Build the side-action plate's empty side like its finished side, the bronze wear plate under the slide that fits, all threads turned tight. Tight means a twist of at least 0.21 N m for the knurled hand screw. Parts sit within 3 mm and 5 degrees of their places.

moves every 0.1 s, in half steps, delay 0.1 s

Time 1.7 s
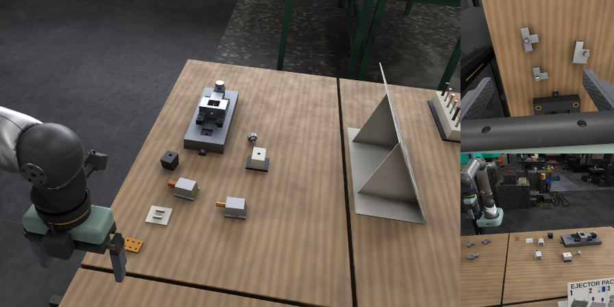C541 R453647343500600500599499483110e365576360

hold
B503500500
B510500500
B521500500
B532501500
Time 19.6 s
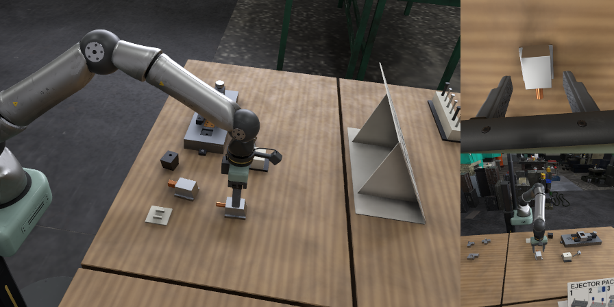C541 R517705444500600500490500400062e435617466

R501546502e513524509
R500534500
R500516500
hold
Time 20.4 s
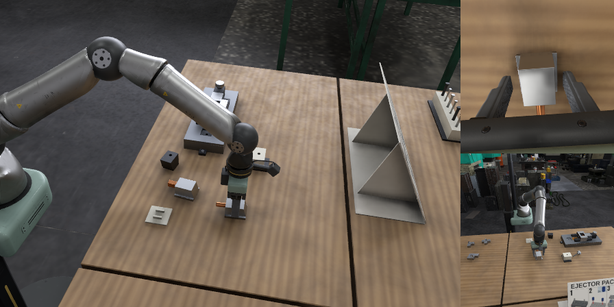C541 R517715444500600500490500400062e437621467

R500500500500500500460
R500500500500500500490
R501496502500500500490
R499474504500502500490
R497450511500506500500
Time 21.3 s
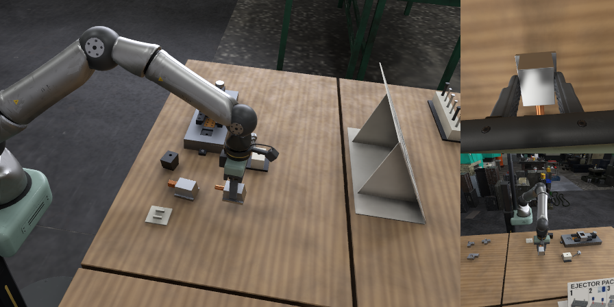C541 R515704452500600500475500403040e432615472

R472492598500558500500
R470494598500558500500
R470494598500560500500
R471494596500558500500
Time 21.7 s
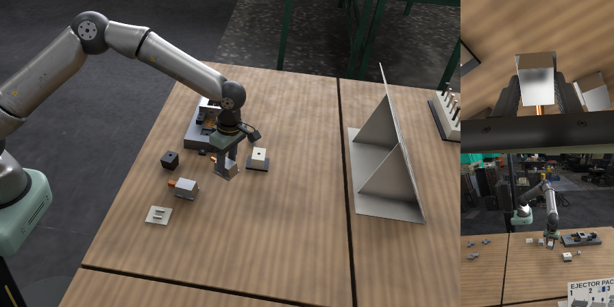C541 R508702473500600500436500423040e424613485

R470492598500558500500e464510562
R470492598500560500500
R470494598500558500500
R469494596500558500500
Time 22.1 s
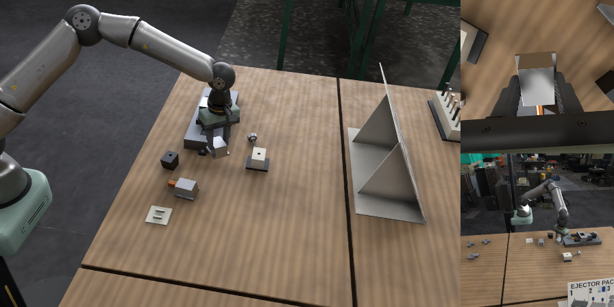C541 R502702495500600500409500459040e416615499

R469494596500558500500
R472496591500556500500
R478504569500544500500
R486510546500528500500
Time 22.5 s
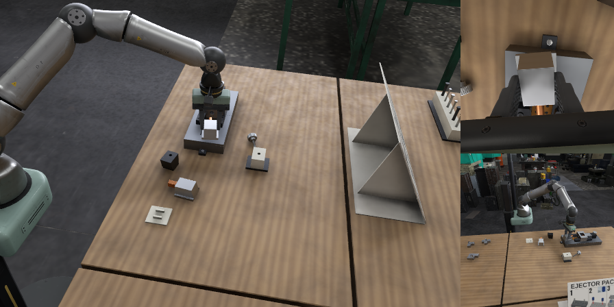C541 R495701515500600500400500502040e408619509

R493508521500514500500
hold
hold
hold
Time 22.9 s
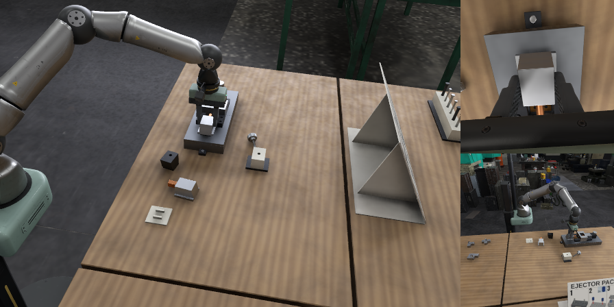C541 R493703522500600499401500515040e407621512

R500496500
hold
R500500500
R500506500502500499500
R501508504
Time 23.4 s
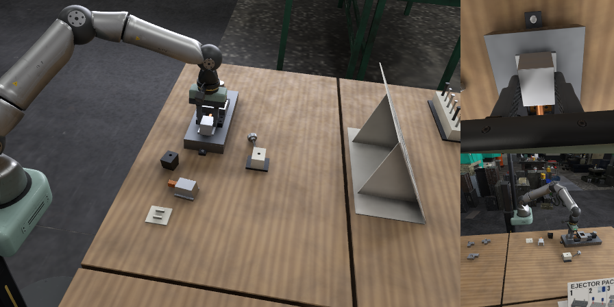C541 R493704522500600500401500515040e407621512

R501502510
R501498518
R503496524
R505496532
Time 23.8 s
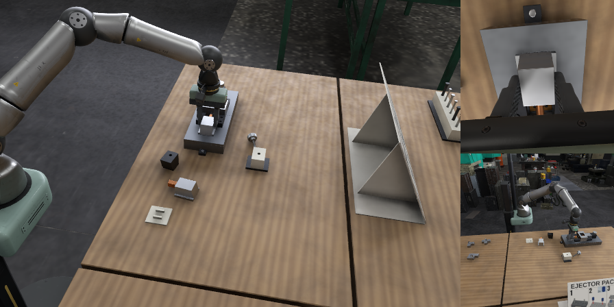C541 R494705524500600500401500515040e407623512

R505496532
R505496532
R504496530
R504496522
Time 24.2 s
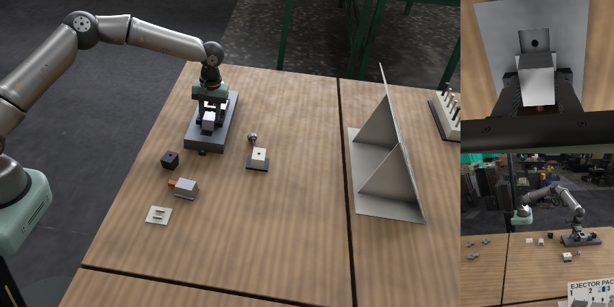C541 R495705531500600500401500515040e408626514

R502496516
R501496512
hold
hold
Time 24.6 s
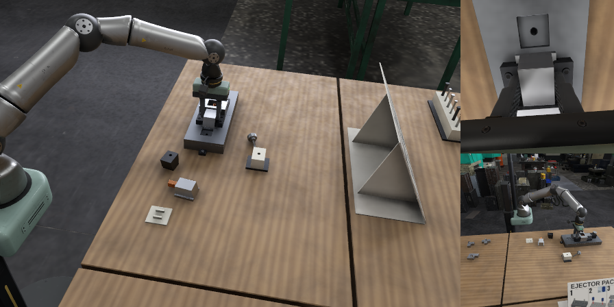C541 R495705534500600500401500515040e409627514

R500496500
hold
hold
hold
R500500500500500500516
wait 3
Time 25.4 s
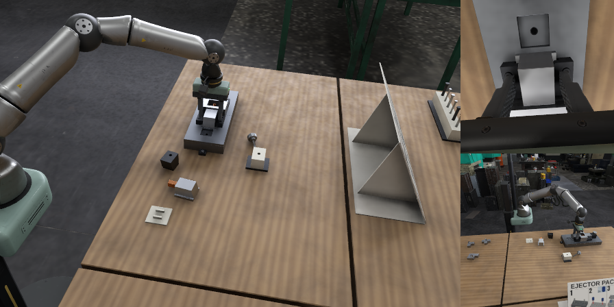C541 R495705534500600500401500515056e409627514

R497492497
R493468491500502500500
R485456475500504500500
R466472445500508500500
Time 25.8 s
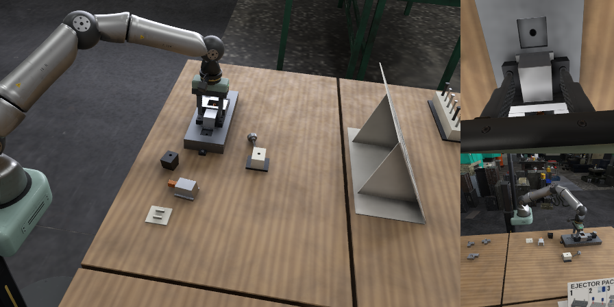C541 R494701533500600500401500516056e408625514

R450496421500512500500
R446508412500512500500
R445514410500512500500
R445518408498512501500e465460485
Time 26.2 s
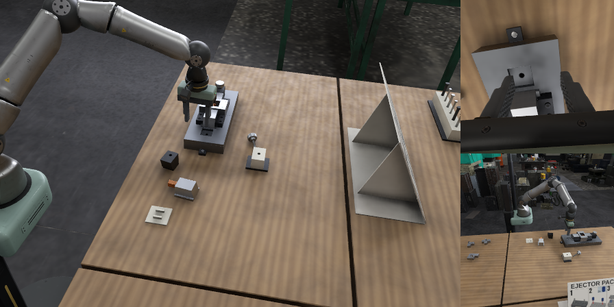C541 R485700518501600501403500523056e399613511

R445516408498512501500e470466483
R446516412498512501500e476466480
R449514417500510500500e481468478
R458512433500508500500e488476480
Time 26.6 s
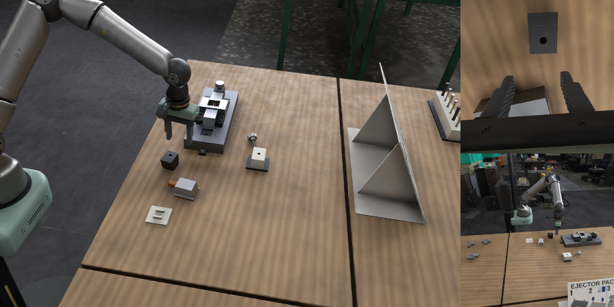C541 R472704496501600500406500533056e392604506

R472510454499506502500
R488504479
R496500495
hold
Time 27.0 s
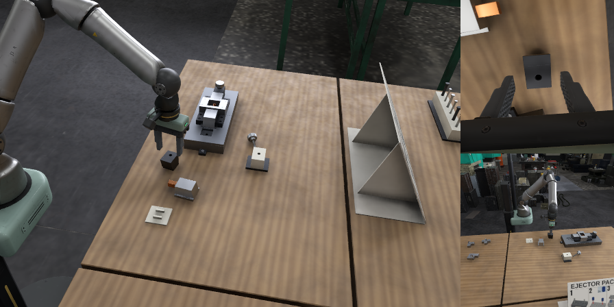C541 R467705487500600500407500536056e391601503

hold
R502526499500502500500
R500550500
R501548502
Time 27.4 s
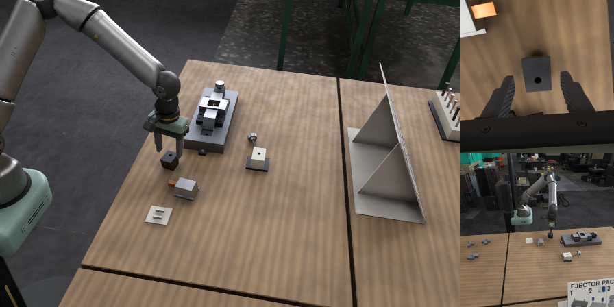C541 R467708487500600500407500537056e392602504

R500532500
R500518500
hold
hold
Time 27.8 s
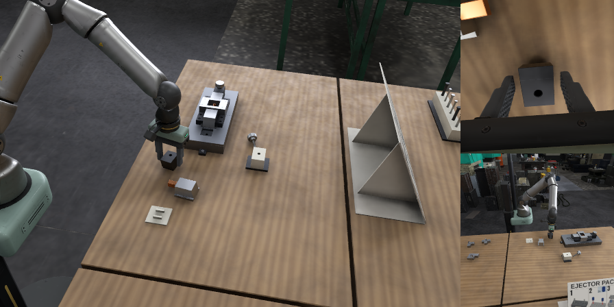C541 R467716488500600500407500537056e395605506

hold
R500500500500500500460
R500500500500500500460
R500500500500500500460
R502500499499500498490
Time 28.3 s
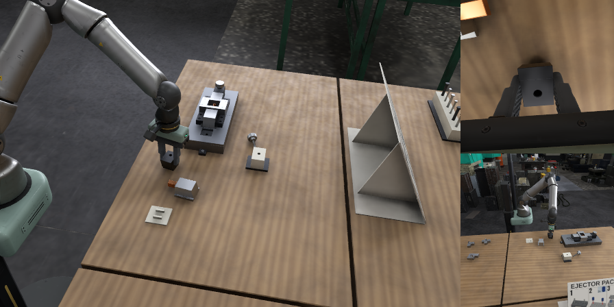C541 R466716488500600500407500537035e395605506

R502486501500496500490
R504462505500488500490
R509444510500468500500
R514442521499442502500
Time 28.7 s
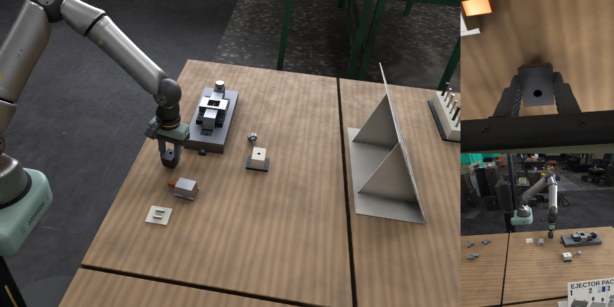C541 R467714488500600500406500534036e394603505

R520456526497424503500
R523472529498418501500
R522484527499418502500
R522490527499418502500
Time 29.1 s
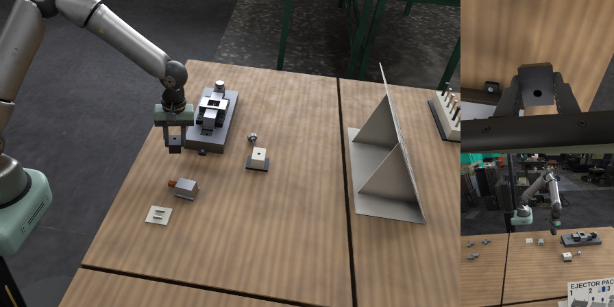C541 R471703493499600498402499480036e393599500

R523492529498418501500
R523492529498418499500
R523492529498418499500
R522494527498418499500
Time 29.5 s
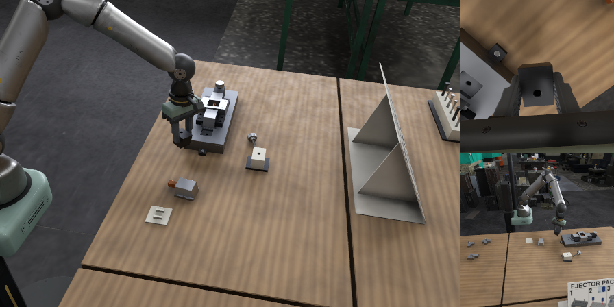C541 R476702500500600495433497426036e397599497

R522494527498418499500e513504494
R523492529498418499500
R523492531498418499500
R525492528498418499500
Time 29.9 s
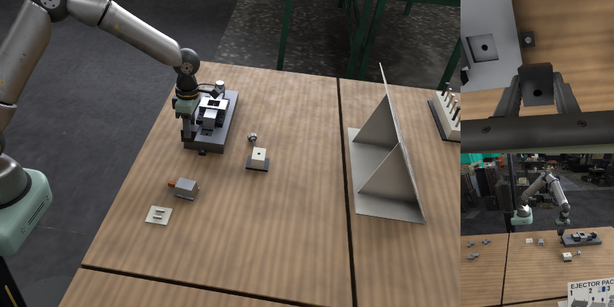C541 R481701506504600495489495401036e400599495

R523494529499418496500
R521494529499418496500
R523492531499418498500
R523492531501418498500
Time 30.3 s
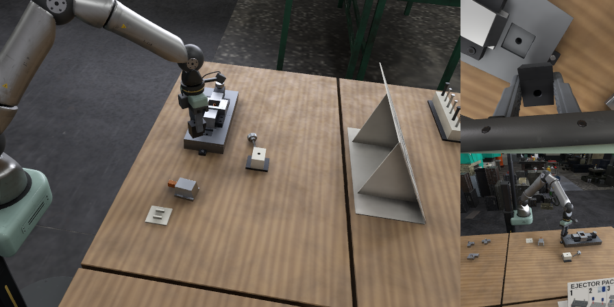C541 R486700512509600497543494410036e404600492

R523494531501418496500
R521496529501418496500
R518508526501430498500
R513522517502450499500
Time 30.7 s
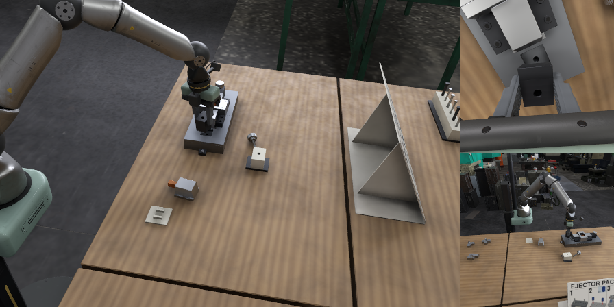C541 R491699519511599503588492453036e410601487

R505522511502472499500
R502510506
R500498500500498500500
hold
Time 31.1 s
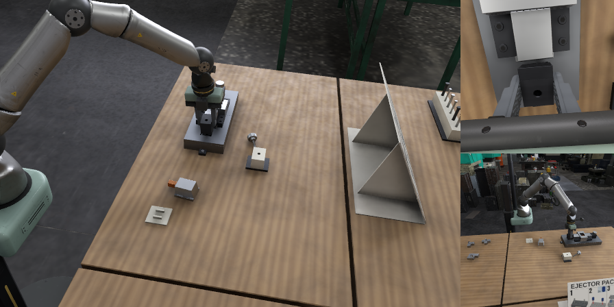C541 R493704522510599507598491484036e414604486

R499496498
hold
hold
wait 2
R498502501
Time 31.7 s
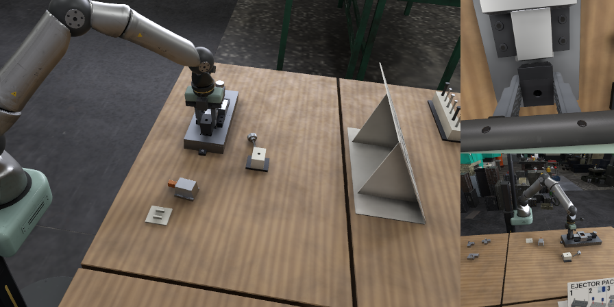C541 R493703522510599507598491484036e414604486

R498508501499500498500
R495506497
R495500495500500500500
R497500497496500507500
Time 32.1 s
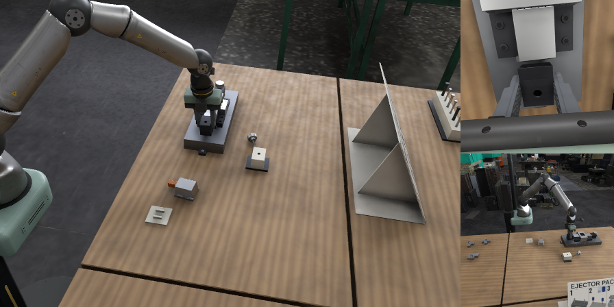C541 R493705522511599507598491484036e414604486

R500504500490500515500
R501506502488500516500
R501508502493500510500
R500508500497500505500
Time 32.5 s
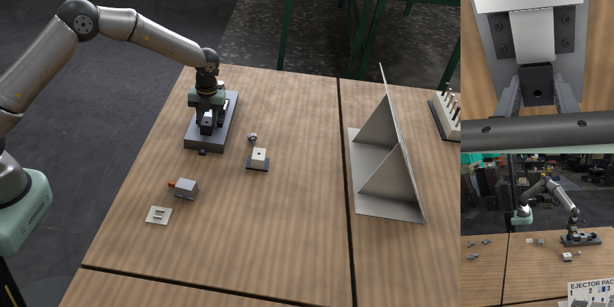C541 R493706522502600501599498484036e417608488

R500504500
hold
hold
R500504500500500500513
hold
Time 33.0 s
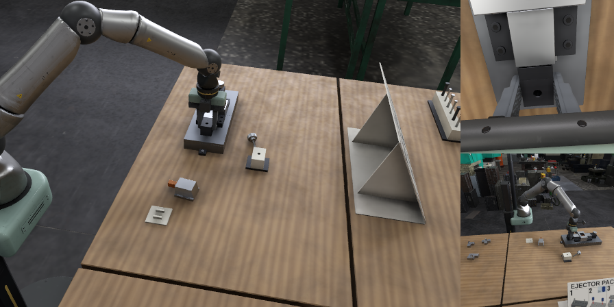C541 R493707522501600500599499484036e418610489

hold
hold
R502484501
R509458502498498499500
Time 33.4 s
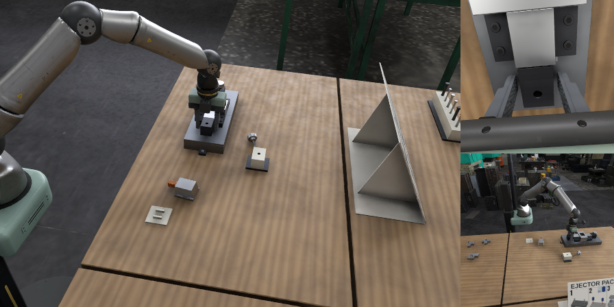C541 R493708522501600500599499484049e418610489

R532446503494492493500
R566454506488484487500
R594472509484476482500
R607488511483474478500
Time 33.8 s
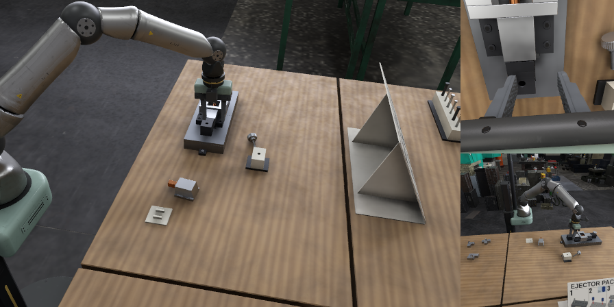C541 R501698523506600496599494491049e419612490

R607506509483474478500
R594524511486478479500
R567536508491484484500
R535542505495492491500
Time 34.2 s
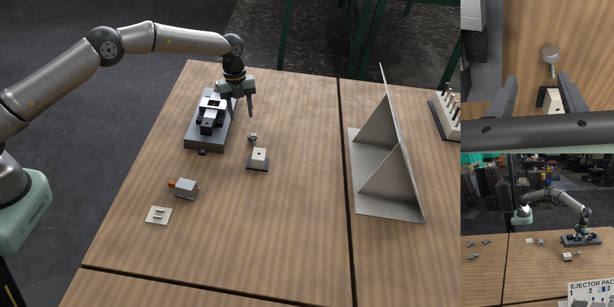C541 R523698525523596486597479511049e429629494

R515536502498496494500
R504518501
hold
hold
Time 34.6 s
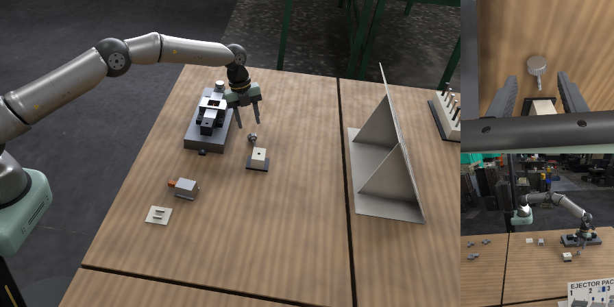C541 R528705526528595485595474516049e431635496

hold
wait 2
R502500499
hold
hold
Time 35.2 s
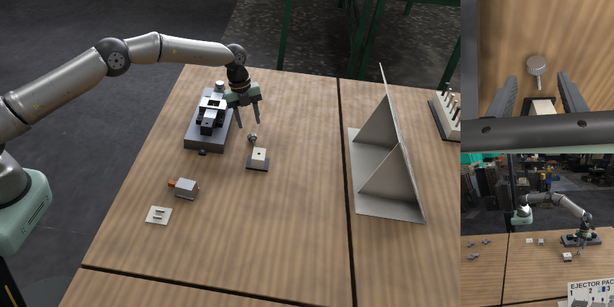C541 R528705526528595485595474516049e431635495

hold
R500500500500500500490
hold
hold
hold
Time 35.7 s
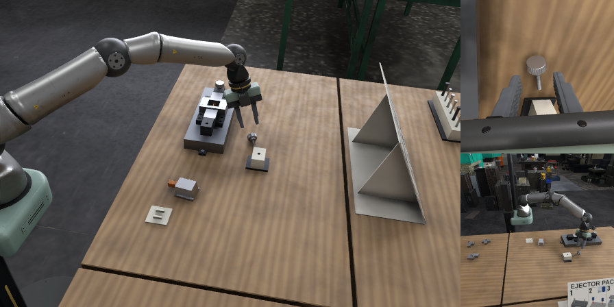C541 R528705526528595485595474516039e431635495

R502512499
R507532496
R512546492
R514550492
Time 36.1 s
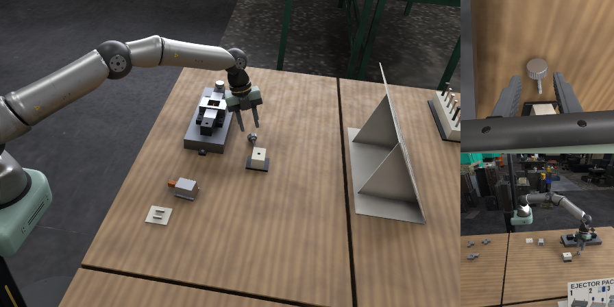C541 R529710525528595485595474516039e432637495

R513542494
R510532497
R506518498
R502506499
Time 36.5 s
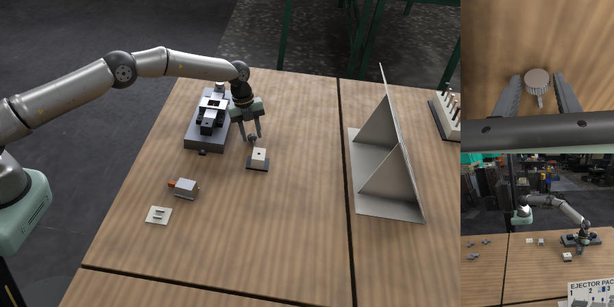C541 R532718524528595485595474516039e435643495

hold
hold
R500500500501500502461
hold
hold
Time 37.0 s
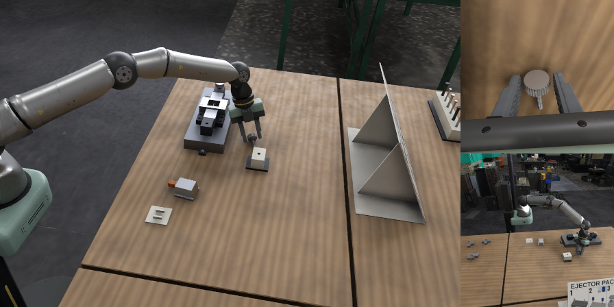C541 R532718524528595486595475516035e435644495

hold
R500496500
R500474500
R500444500
R500424500
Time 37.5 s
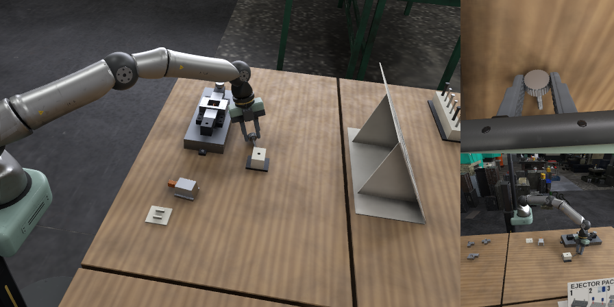C541 R532718524527595486596475516031e435644494

R500416500
R498414501
R494412500506500500500
R477424500523498508500
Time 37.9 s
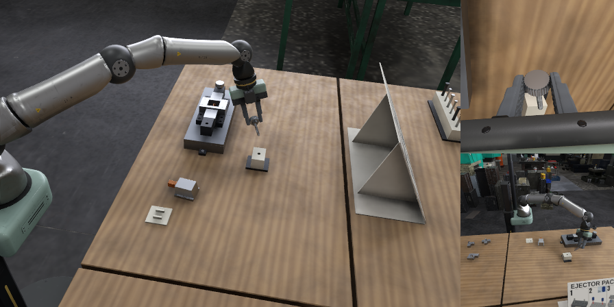C541 R532698524527595486596475515031e434638493

R460438499539494514500
R449458498549492517500e474398437
R444478499553492518500
R442490500555492520500
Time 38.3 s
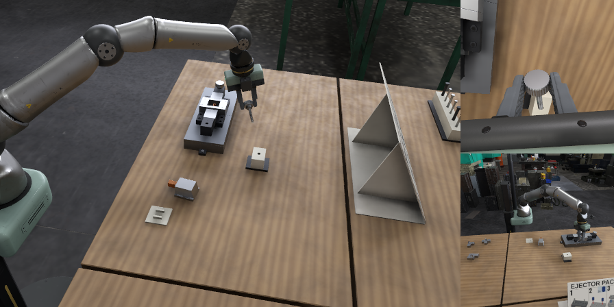C541 R526686524521598507597478514031e430619483

R444492499555492520500
R444494499555492520500
R444494499555492520500
R443490497555492520500
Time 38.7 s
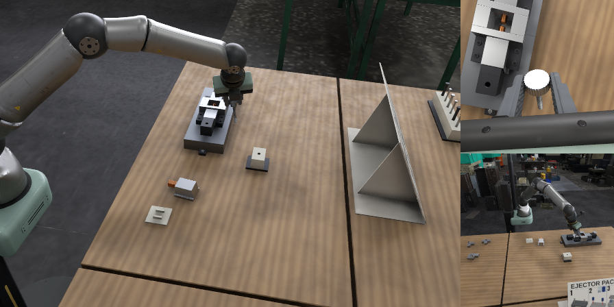C541 R511683524504586550599488512031e428607465

R443490496555492520500
R444492493555492520500
R448496494553492518500
R463512494541496513500
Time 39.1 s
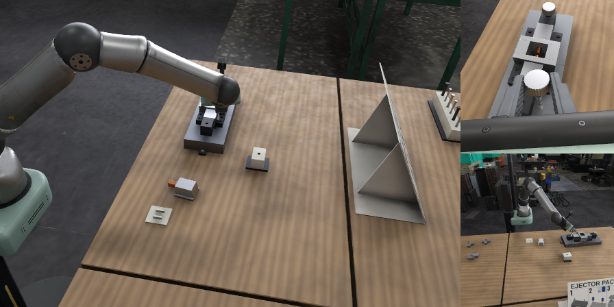C541 R499681523490559580599497515031e430606447

R478528496525498507500
R489522499514498504500
R496508499
hold
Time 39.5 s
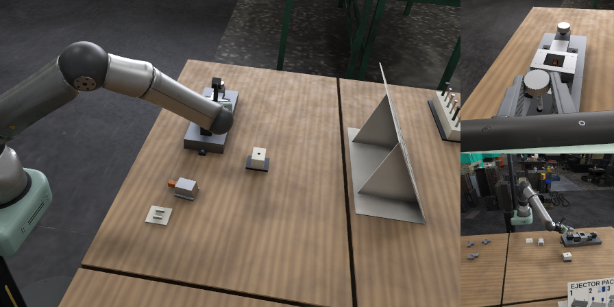C541 R493685522484540590598500517031e434612439

hold
R500504500498500499500
R501506502
R499506502
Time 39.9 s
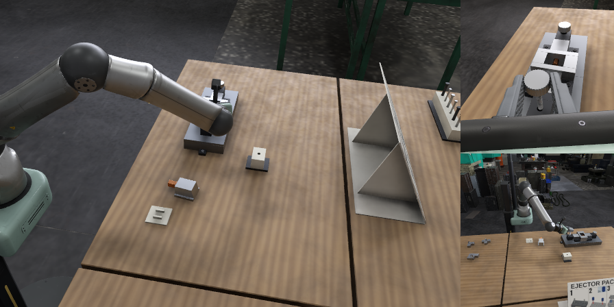C541 R493686522484540590598500518031e434612439

R500506500
R499504498
R500504500
R500506500
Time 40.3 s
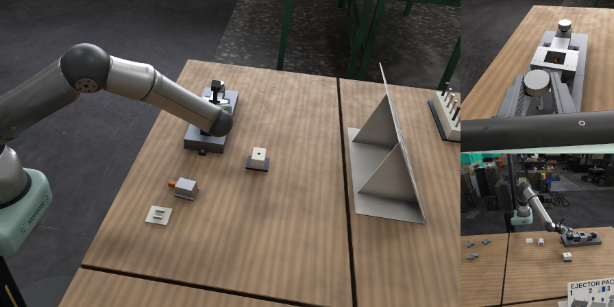C541 R493687522484540590598500518031e434612439

R500508500
hold
R502502499
R502500499499500498500
hold
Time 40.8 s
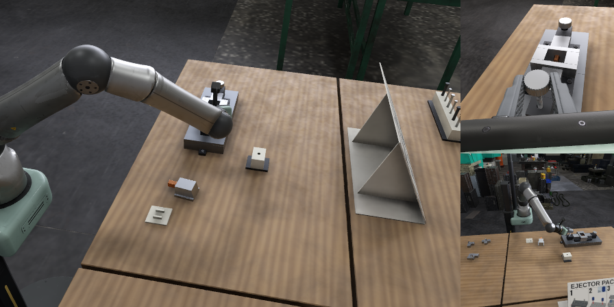C541 R493688522484540590598500518031e435613439

R500502500
R500518500
R499532498
R501538498
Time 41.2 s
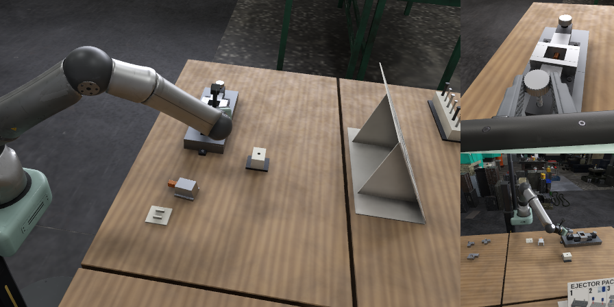C541 R493691522484540590598499518031e435614439

R502532499
R502526499
R499518498
R499510498
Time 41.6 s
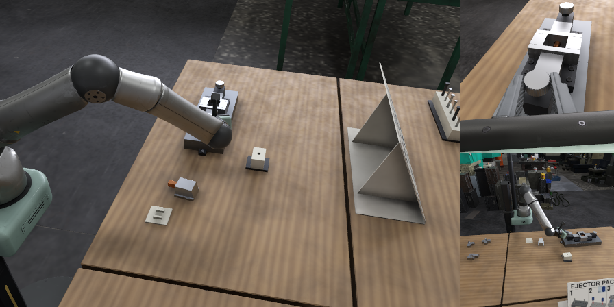C541 R493697522484540590598499518031e438618439

hold
hold
R500500500500500500500
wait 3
R500500500500500500511
hold
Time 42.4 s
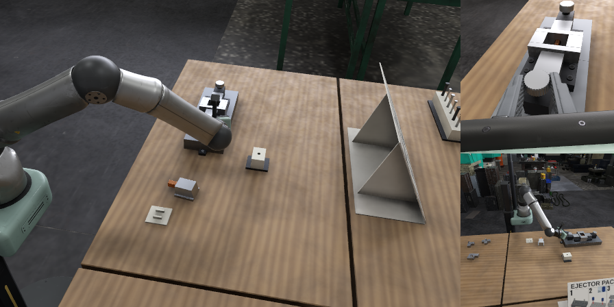C541 R493698523484540590598499518031e438619439

hold
hold
R500502500491500498500
R499504498472500496500
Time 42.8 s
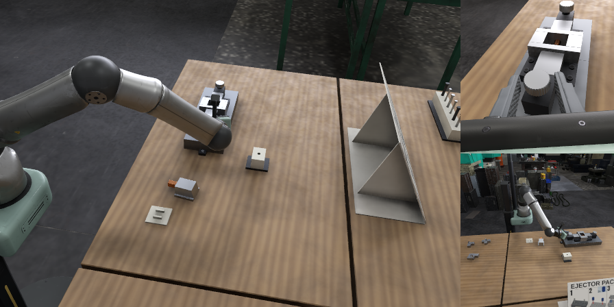C541 R493698522484540590598499518042e438619439

R499504498456500492500
R500502500452500491500
R502502499450500491500
R501502498448500492500
